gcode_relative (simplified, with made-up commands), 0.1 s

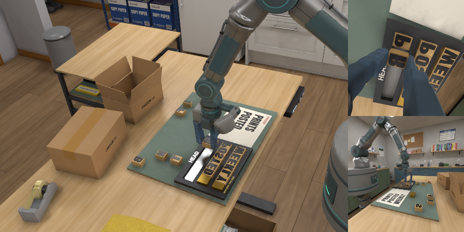R 537 -124 60, 1 0 -100, -95 30 -1, 35. Base. Camera 362 856 982, 23 -75 -62, -97 -21 -10

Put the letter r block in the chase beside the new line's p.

G91 G1 X0.6 Y0.1 Z-5.6 A0.0 B0.0 C0.0 S24.9
